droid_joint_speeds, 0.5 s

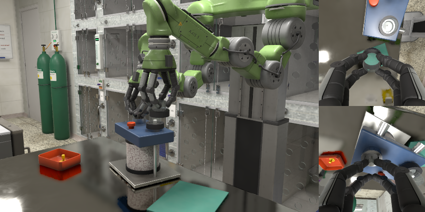R joints -13 -13 74 71 120 147 30, 534 -96 1099, 33 8 -94, -22 98 0, 9, tips 18 -13 147, 18 12 147, -18 7 145, -18 -7 145. L joints -11 33 73 13 105 165 112, 601 94 1168, -1 0 -100, -100 8 1, 17, tips 18 16 145, 18 -17 145, -18 -16 145, -18 15 145. Torso joints 785. Base. Camera 1164 696 1315, -67 -72 -19, -73 68 0

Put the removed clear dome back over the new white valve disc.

[0.00, 0.00, 0.00, 0.00, 0.00, 0.00, 0.00, 0.82, 0.000, -0.015, 0.000, 0.000, 0.012, 0.001, 0.000, 0.019, 0.003, 0.000, -0.020, 0.003, 0.00, 0.00, 0.00, 0.00, 0.00, 0.00, 0.00, 0.99, 0.000, 0.000, 0.000, 0.000, 0.000, 0.002, 0.000, 0.000, 0.000, 0.000, 0.000, 0.000, 0.000, 0.000, 0.000, 0.000]
